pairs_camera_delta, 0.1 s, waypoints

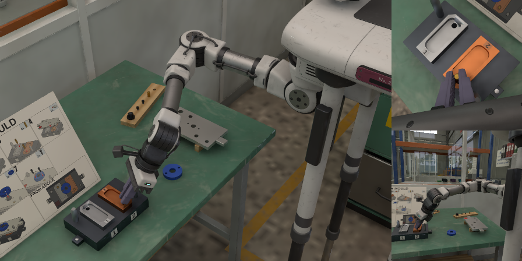R -193 183 1436, -50 75 44, -31 -62 72, 9. Base. Camera 1935, 0 -76 -64

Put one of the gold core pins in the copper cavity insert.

position x=+0 y=+0 z=+0 rotation rx=+0.1 ry=+0.2 rz=-0.4 grip=+10 | base forward=+0 left=+0 turn_left=+0.0
